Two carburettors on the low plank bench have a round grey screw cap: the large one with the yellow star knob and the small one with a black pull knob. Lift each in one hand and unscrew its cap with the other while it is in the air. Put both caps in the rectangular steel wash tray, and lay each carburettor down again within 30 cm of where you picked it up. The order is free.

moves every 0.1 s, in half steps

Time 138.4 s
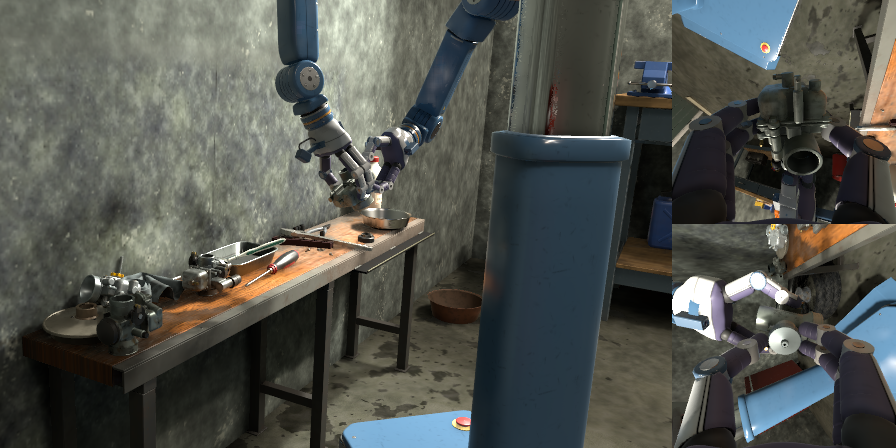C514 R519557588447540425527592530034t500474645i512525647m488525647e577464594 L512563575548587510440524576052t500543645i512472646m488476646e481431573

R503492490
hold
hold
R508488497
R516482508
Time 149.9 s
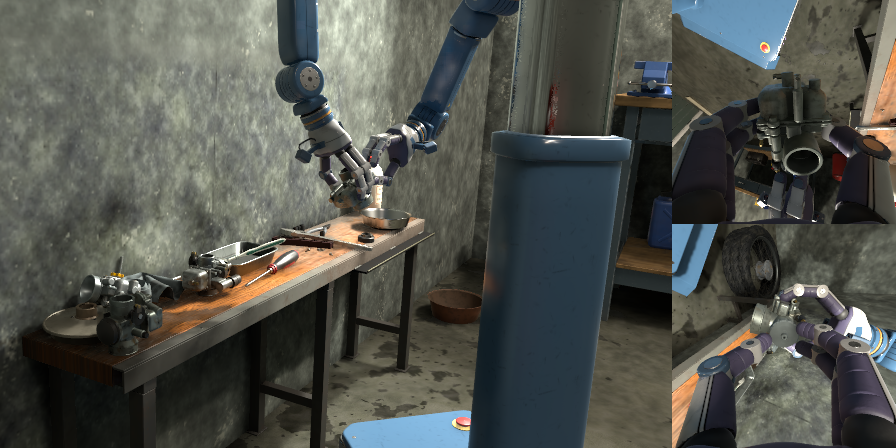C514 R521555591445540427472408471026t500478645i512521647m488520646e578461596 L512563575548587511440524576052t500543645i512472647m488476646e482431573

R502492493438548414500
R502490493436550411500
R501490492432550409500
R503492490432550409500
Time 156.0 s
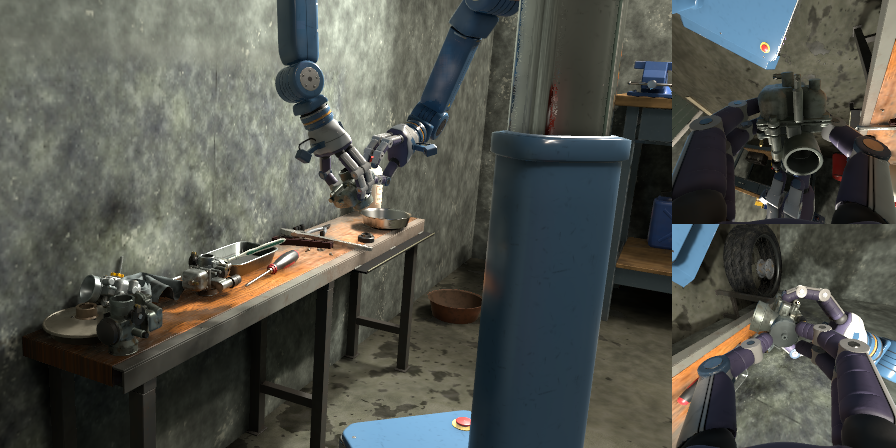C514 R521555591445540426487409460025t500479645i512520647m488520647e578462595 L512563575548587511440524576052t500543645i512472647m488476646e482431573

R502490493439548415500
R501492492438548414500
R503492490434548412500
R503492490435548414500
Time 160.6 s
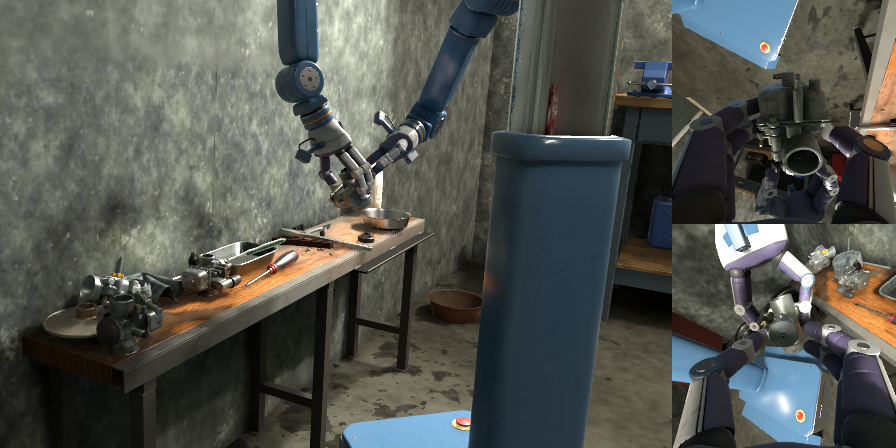C514 R521555592447541426447552567044t500469646i512530647m488530647e578461595 L512563575548587511440524576052t500543645i512472647m488476646e482431573

R499494486
R490500475
R488502471
R494498479
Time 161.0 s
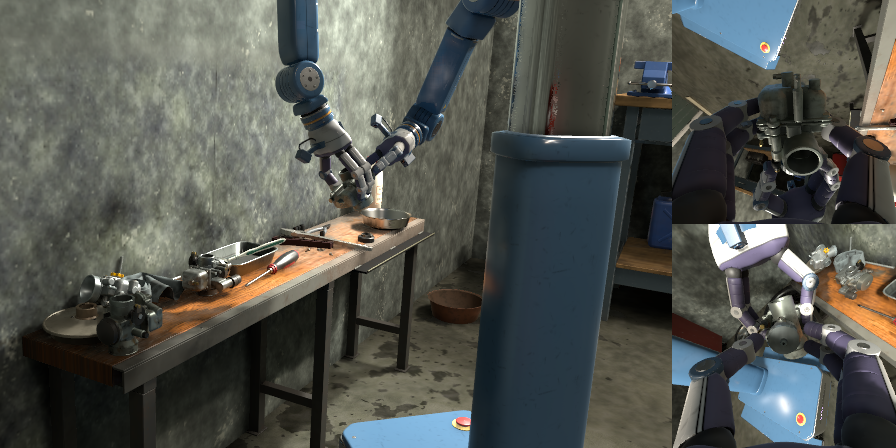C514 R519556589447541426447552567044t500469646i512530647m488530647e577462594 L512563575548587511440524576052t500543645i512472647m488476646e481431573

hold
hold
hold
Rt500506500i500495500m500495500
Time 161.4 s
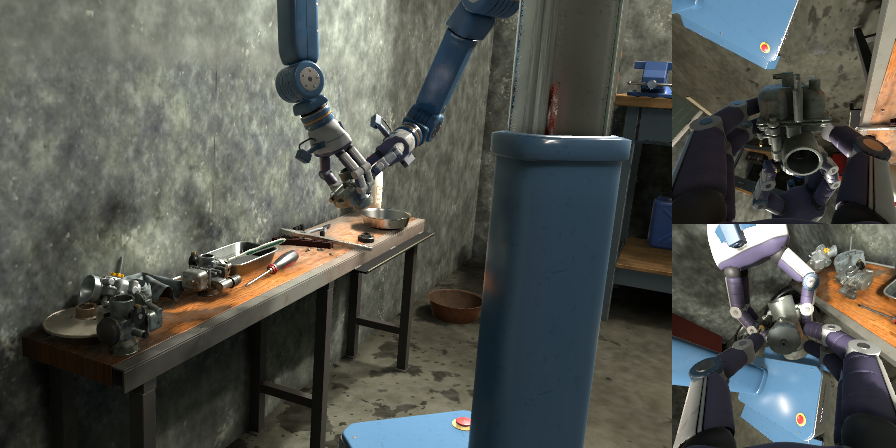C514 R519556589447541426447552567044t500469646i512530647m488530647e577462594 L512563575548587511440524576052t500543645i512472647m488476646e481431573

hold
Rt500506500i500495500m500495500
Ri500495500m500495500
Rt500501500i500495500m500495500
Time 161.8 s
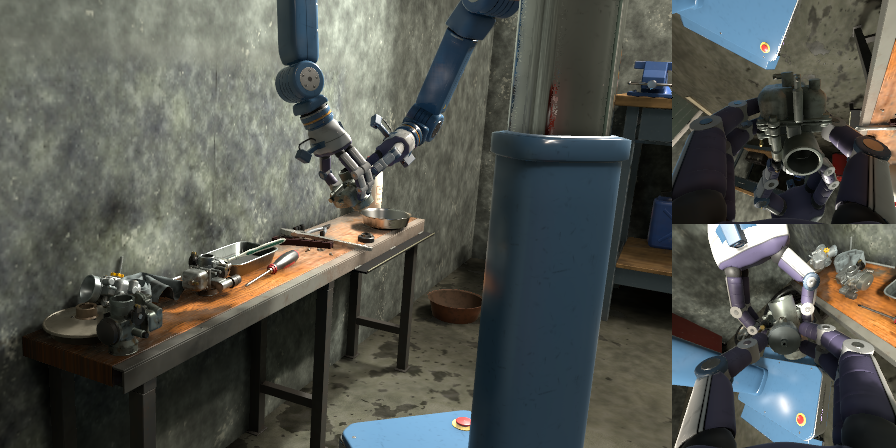C514 R519556589447541426447552567032t500474646i512523647m488523647e577462594 L512563575548587511440524576052t500543645i512472647m488476646e481431573

Rt500500499i500495500m500495500
Rt500503499i500499500m500499500
Rt500514496i500492498m500493498
Rt500524491i500485494m500485494
Rt500530486i500478491m500479491
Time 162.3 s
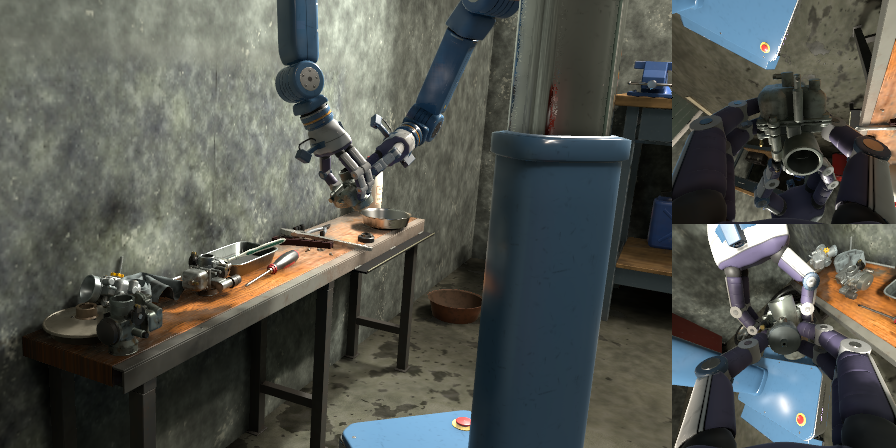C514 R519557589447541426447552567029t500476645i512522647m488522647e577462594 L512563575548587511440524576052t500543645i512472647m488476646e482431573

R502492493515490519500t500528488m500479492
R502490493538472552500t500528488
R502490493555460577500
R502492493561456585500
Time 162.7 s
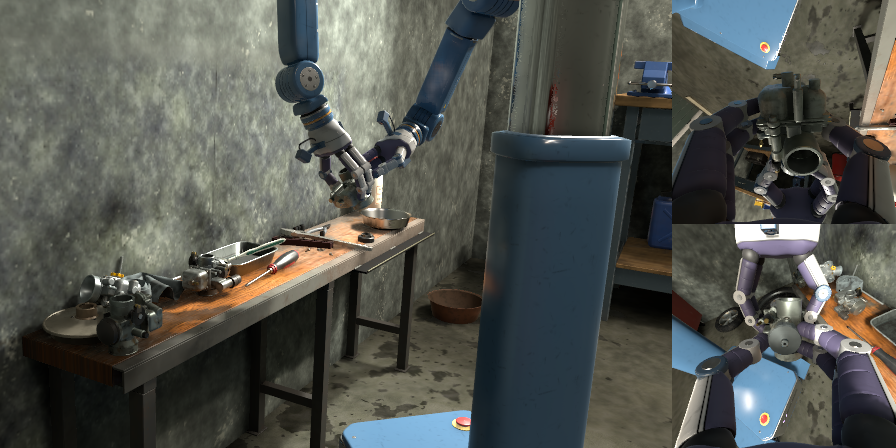C514 R519556589446541426425516564028t500476645i512522646m488521646e577462594 L512563575548587511440524576052t500543645i512472647m488476646e482431573

R504492492562454586500
R503492490563452588500
R503492490561454585500
R503492490562454586500
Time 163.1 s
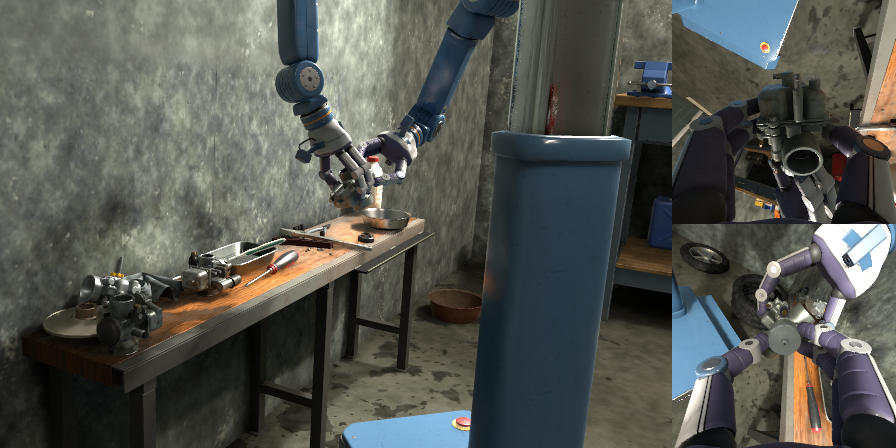C514 R519557589446541426421445527028t500477645i512522647m488521646e577462594 L512563575548587511440524576052t500543645i512472647m488476646e481431573

R504490495549466566500
R506488498525482536500
R506488498509494511500
R506490495
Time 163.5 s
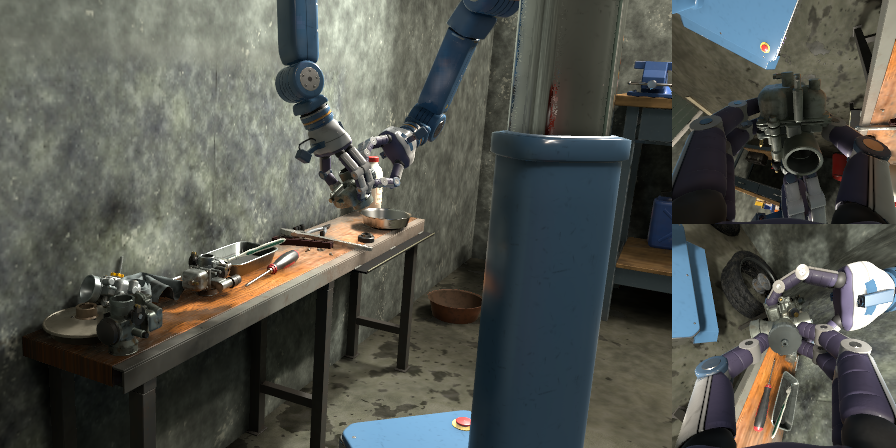C514 R520556590445541427440420501028t500477645i512522646m488521646e577462595 L512563575548587511440524576052t500543645i512472647m488476646e481431573

hold
hold
hold
R510486503
R518478514
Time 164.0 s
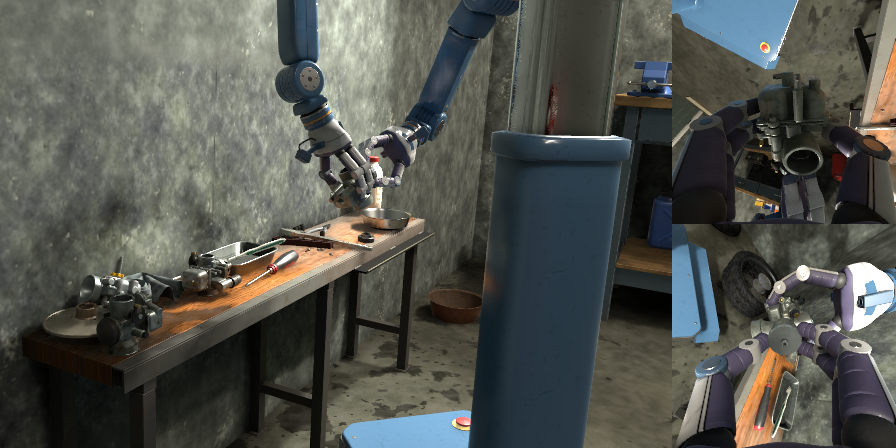C514 R520556590446541427439420500028t500477645i512522647m488521646e578461595 L512563575548587511440524576052t500543645i512472647m488476646e481431573

R526474523
R524472522497502502500 L499496493500496500500
R513472500489508511500 L476502483494482502500
R499472473479514522500 L448510472487466503500
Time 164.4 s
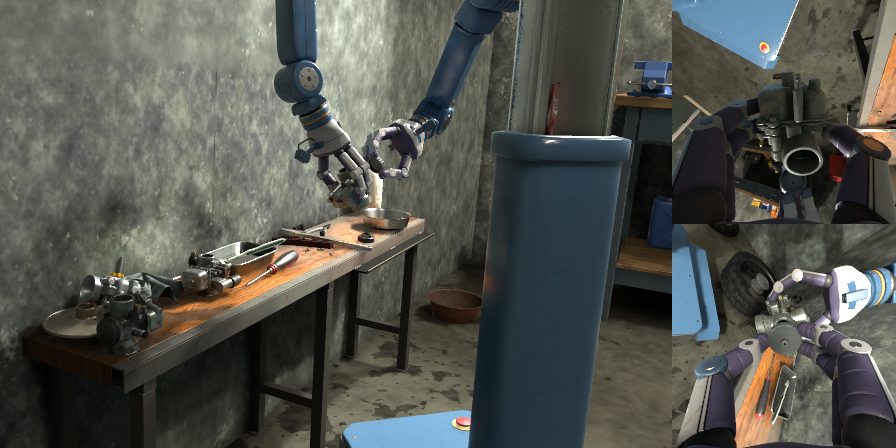C514 R524552596444539427440420502028t500477645i512522646m488521646e581460598 L511563575548587511438524575052t500543645i512472647m488476646e479432572

R486474443471520531500 L421518460481454505500
R476474427466526534500 L409522454478446507500
R472474418464530535500 L405524450477442510500
R473474417464530535500 L404524448477440510500
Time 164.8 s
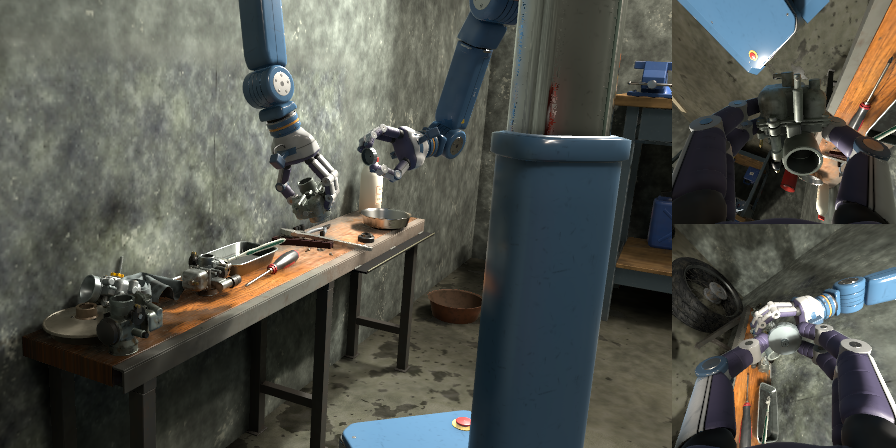C514 R519547583426506433464412532028t500477645i512522647m488521646e581467594 L491569567539591514414530541052t500543645i512472647m488476646e462435562

R478476426469528532500 L404518448482438506500
R482480441477522526500 L404512445486438505500
R489486463485514514500 L405510443491436505500
R495490481492508506500 L403510441492438506500
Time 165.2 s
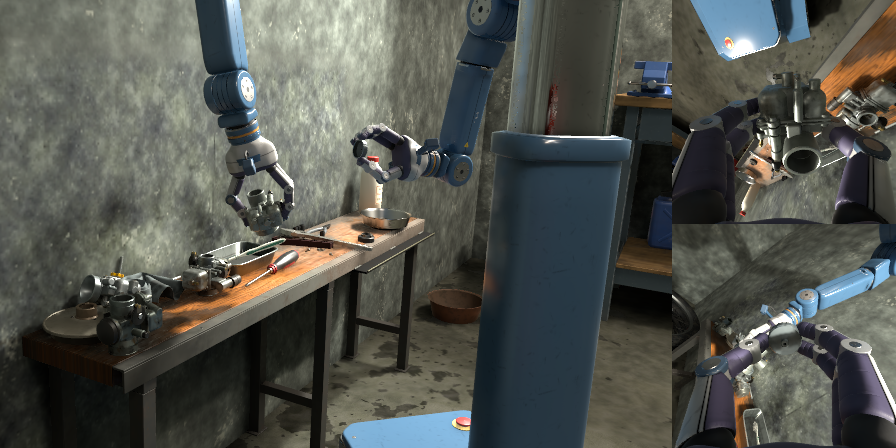C514 R515543572417482447486415551028t500477645i512522646m488521646e579474589 L469573557528594519405530495052t500543645i512472647m488476646e446437547

L406516438489442509500
L408526437481444512500
R503496498 L419534441474452512500
L428540450471458515500
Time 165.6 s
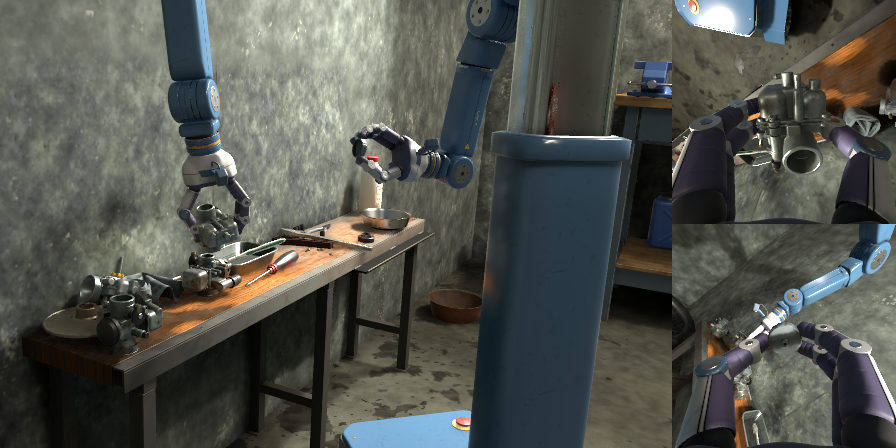C514 R514542571417480448488416552028t500477645i512522646m488521646e579474588 L449579545515598516413521456052t500543645i512472647m488476646e439441536

L456550466474474512500
L486556483479488509500
L507558492485496507500
Ri500478491 L514558492488500507500
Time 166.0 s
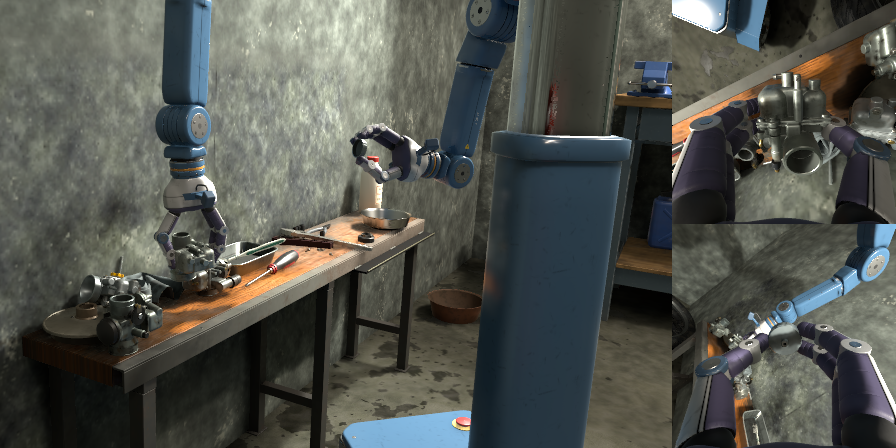C514 R514542572417480448488416552028t500477645i512522646m488521646e579474588 L441592541508600502419507442052t500543645i512472647m488476646e446453542

L515548491491502505500
L514542489492500503500
L513530490495500504500
L511522489497500502500
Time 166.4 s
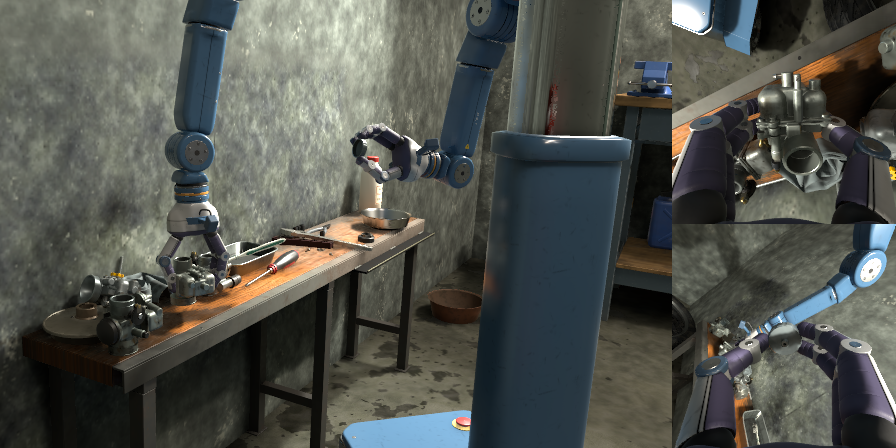C514 R514542571417480448488416552028t500477645i512522646m488521646e579474588 L442603541506600495418502443052t500543645i512472647m488476646e454465545

L511514489
L513510487
L511506489
L510502487
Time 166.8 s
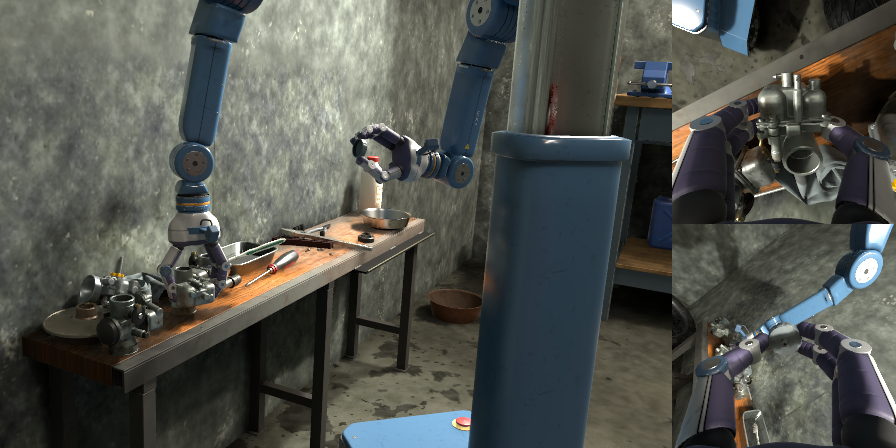C514 R514542571417480448488416552028t500477645i512522646m488521646e579474588 L442607541505600494418501443052t500543645i512472647m488476646e457469545

L509498488
L510496490
hold
Li500525492m500519494
hold
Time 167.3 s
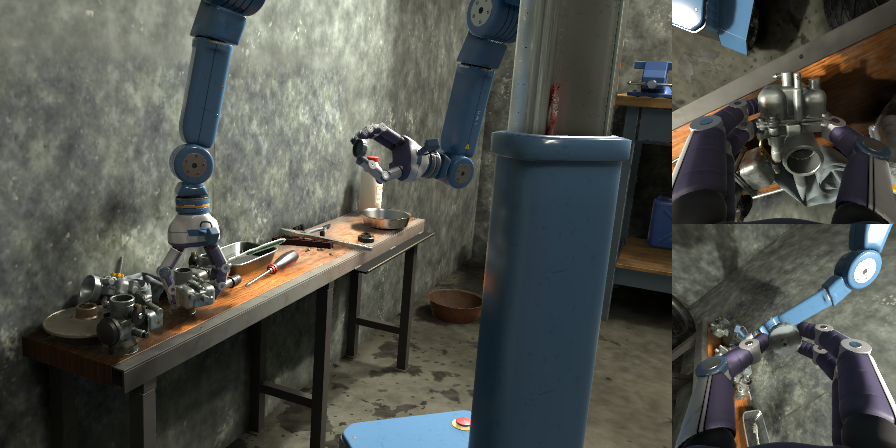C514 R515542571417480448488416552028t500477645i512522646m488521646e579474588 L442608541505600494418501442052t500543645i512472647m488476646e457470545

hold
L511498489t500484498i500513497m500510498
Lt500499500i500501500m500501500
Lt500502500i500498500m500498500
Lt500503500i500496500m500496500
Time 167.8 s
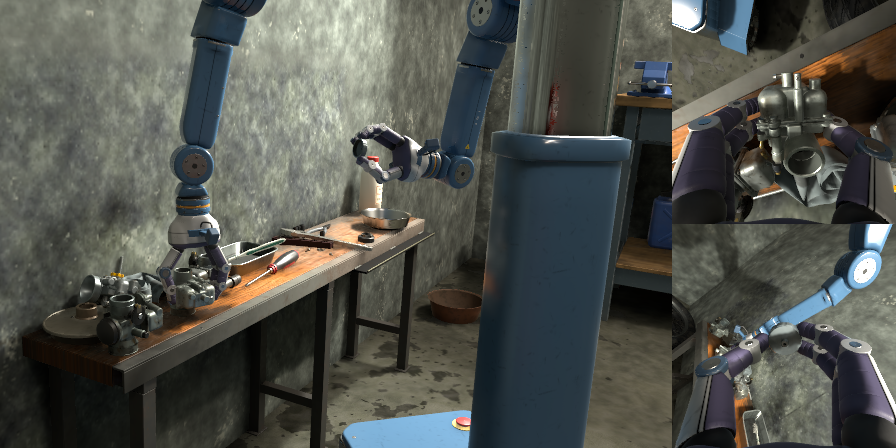C514 R515542571417480448488416552028t500477645i512522646m488521646e579474588 L442608542505600494418501443056t500545645i512470647m488475646e457470545

Lt500509500i500484500m500483500
Lt500517500i500476499m500474500
Lt500511500i500482500m500479500
Lt500501500i500492499
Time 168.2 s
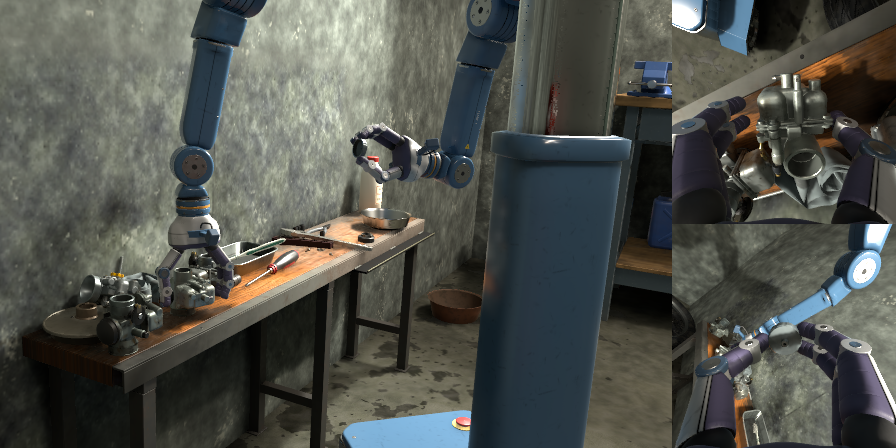C514 R515542571417480448488416552028t500477645i512522646m488521646e579474588 L442608541505600494418501443090t500559645i512450647m488453647e457471545

Lt500493500i500499500
hold
hold
hold
L506486485
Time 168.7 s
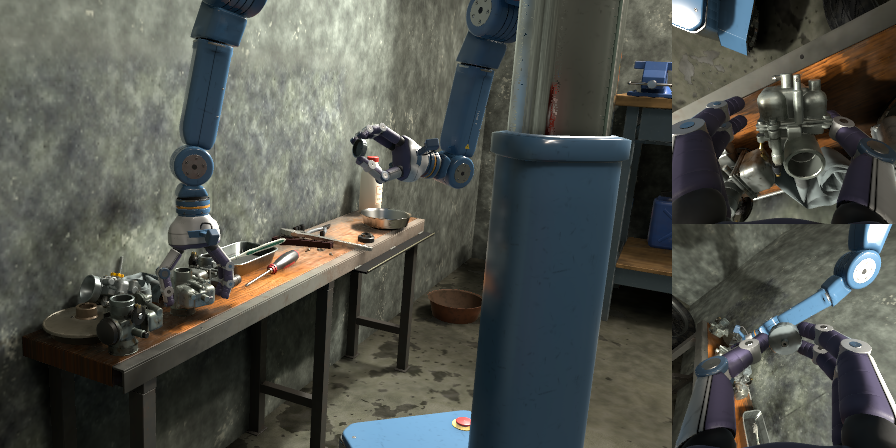C514 R515542571417480448488416552028t500477645i512522646m488521646e579474588 L442608541505600494418501443086t500552645i512449647m488450647e457471545

L505478484
L505466484
L507452487
Rt500527489i500477491 L509436485503500498500
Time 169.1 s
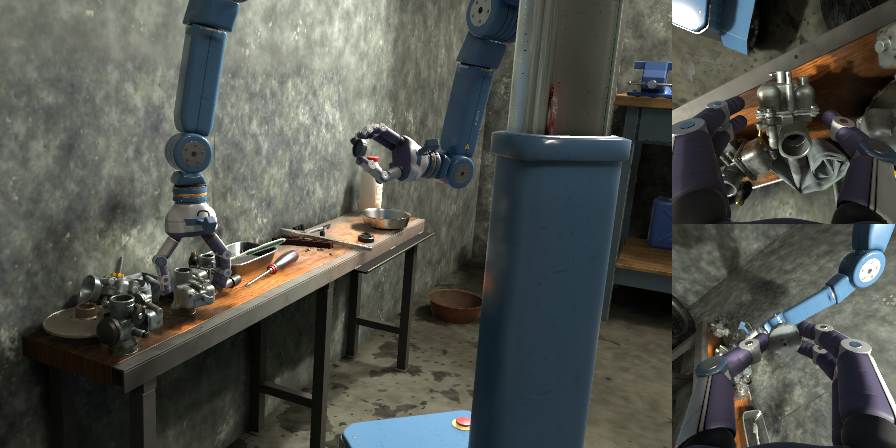C514 R514542571417480448488416552028t500477645i512522646m488521646e579474588 L440601541505600495419501442085t500552645i512449647m488450647e454464545

L512426486505498494500
L524422489509492488500
L538426493512482483500
L554438498514468476500
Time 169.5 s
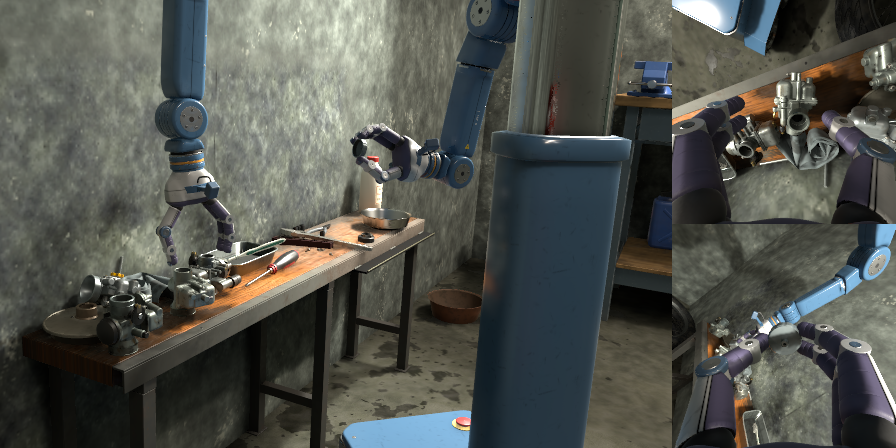C514 R515542571417480448488416552028t500476645i512522646m488521646e579474588 L444586541515599502426513434085t500552645i512449647m488450647e444449541

L569452504513458472500
L577462508508450468500
L578466513505446464500
L577472514501448462500
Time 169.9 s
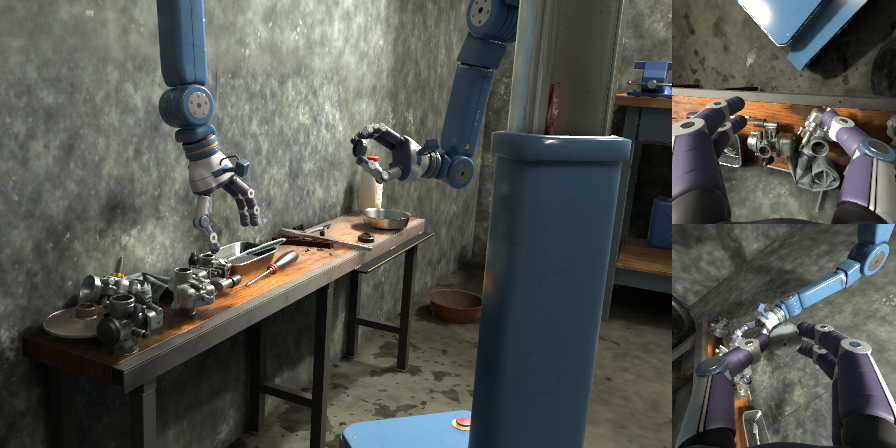C514 R515542571417480448488416552028t500476645i512522646m488521646e579474588 L459578545534593516459530414085t500552645i512449647m488450647e440443536

L577474514498448461500
L573478512493450462500
L568480513489452460500
L564480514487454457500
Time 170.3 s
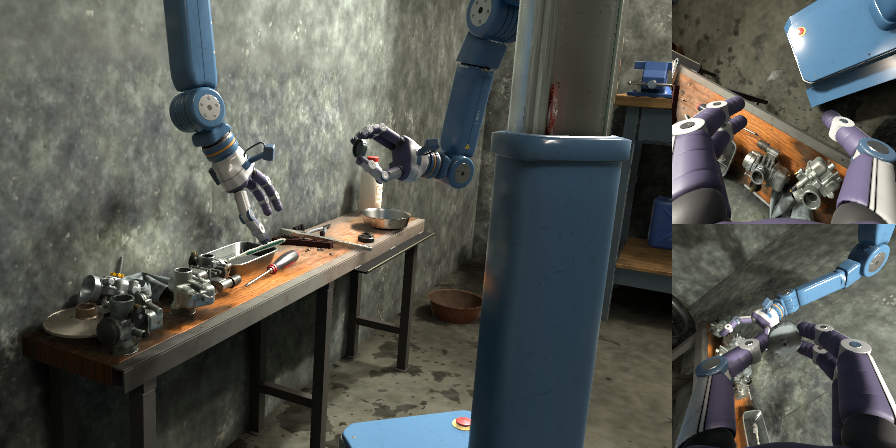C514 R515542571417480448488416552028t500476645i512522646m488521646e579474588 L472574548549584525495531405085t500552645i512449647m488450647e441444538

L561476513486456455500
L557470514483458455500
L554464514482458454500
L547458514480462452500
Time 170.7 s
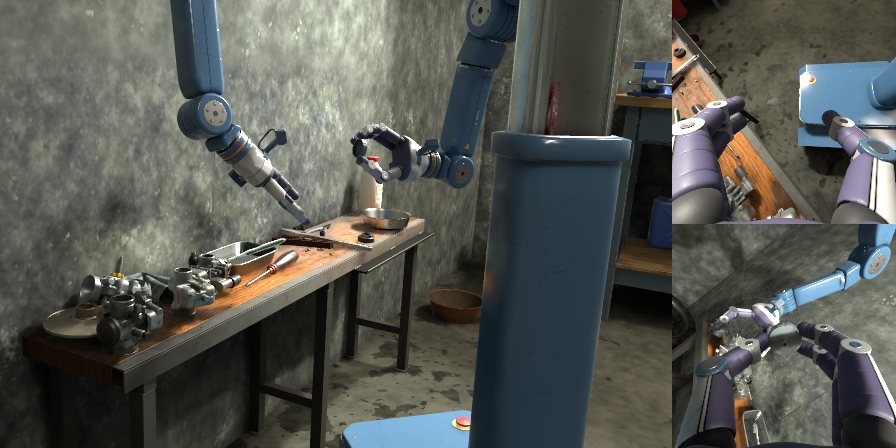C514 R515542571417480448488416552028t500476645i512522646m488521646e579474588 L486567552566567534536512407085t500552645i512449647m488450647e443447540

L542452515479464450500
L535446516476466450500
L531442514475466451500
L528440516475468451500
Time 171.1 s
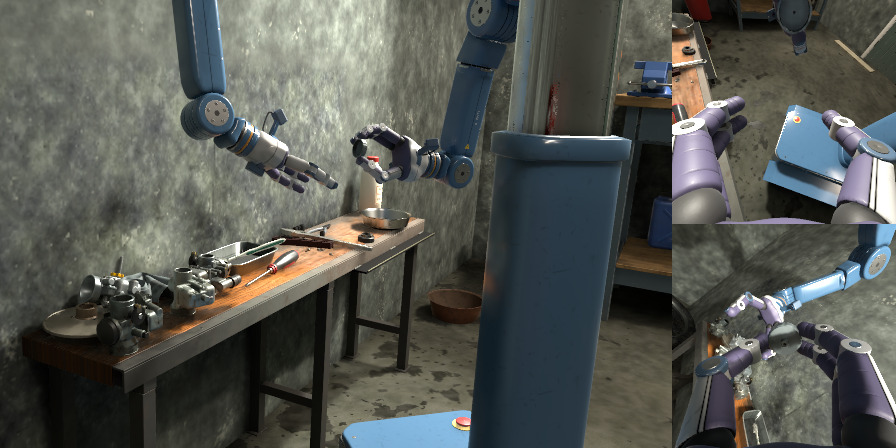C514 R515542572417480448488416552028t500476645i512522646m488521646e579474588 L493555556577548542556479420085t500552645i512449647m488450647e443448540

L527440515473470450500
L522442516473472450500
L519444515473474450500
L515452513477478457500
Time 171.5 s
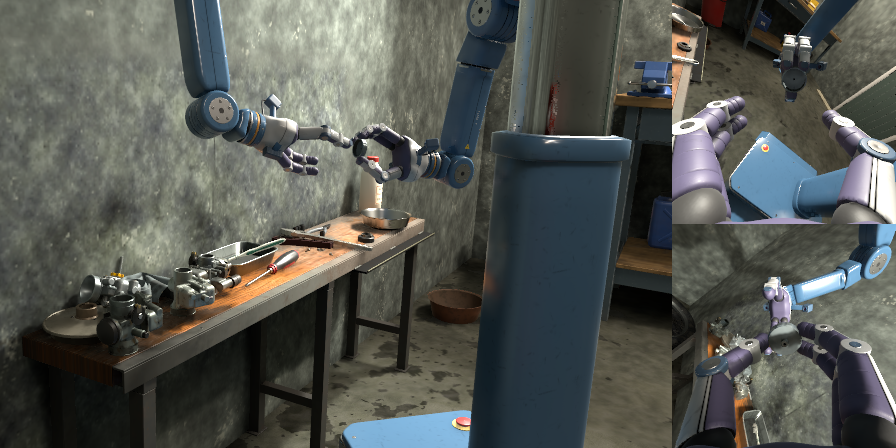C514 R515542571417480448488416552028t500476645i512522646m488521646e579474588 L498543560582528550557445438085t500552645i512449647m488450647e443447540

L512464509481484466500
L506476505488490479500
L503488500494496489500
hold
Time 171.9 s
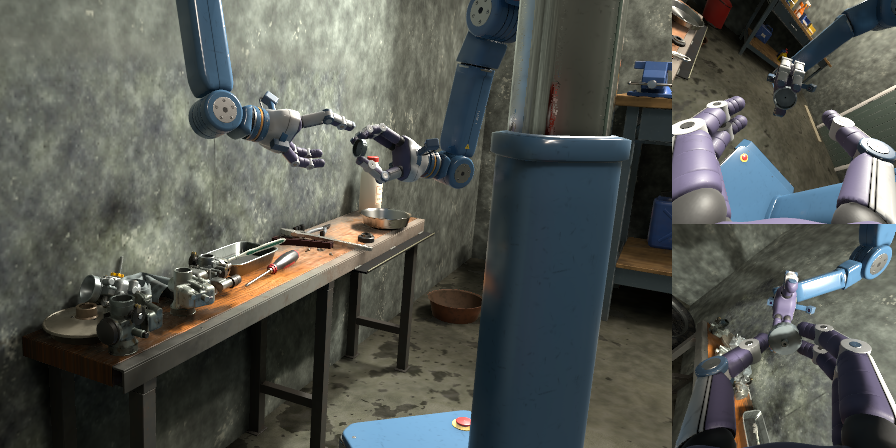C514 R515542571417480448488416552028t500476645i512522646m488521646e579474588 L499539562582521553552433447085t500552645i512449647m488450647e443447541

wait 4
L501500494
hold
hold
L499498496
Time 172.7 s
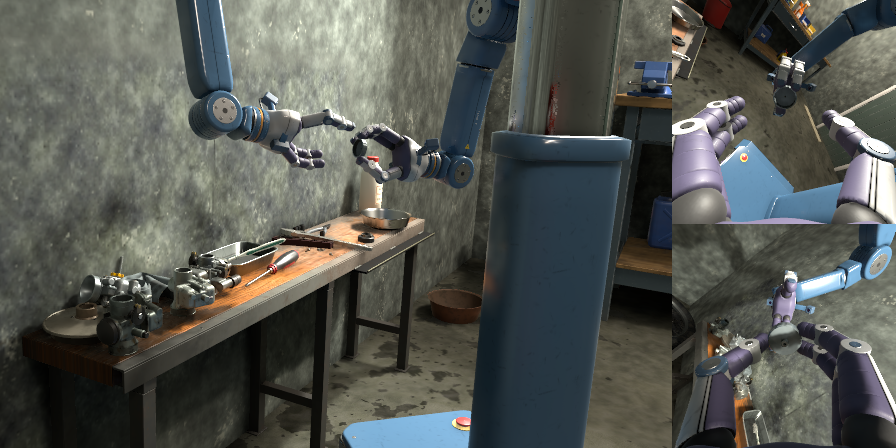C514 R515542571417480448488416552028t500476645i512522646m488521646e579474588 L499539562582521553552433447085t500552645i512449647m488450647e443447541

hold
L502498499t500494500i500506500m500506500
L515500506t500488500i500512500m500512500
L528504513i500512500m500512500
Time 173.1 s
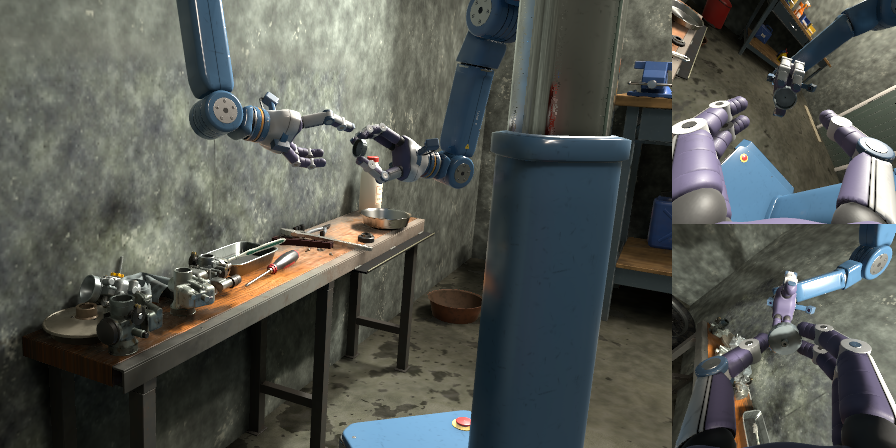C514 R514542571417480448488416552028t500476645i512522646m488521646e579474588 L500539562582521553552433446075t500547645i512454647m488455647e444447542

L535506519t500492500i500512500m500512500
L536504520i500505500m500505500
L534504517t500496500i500505500m500505500
Rt500526490i500477490 L528506513t500496500i500504500m500503500
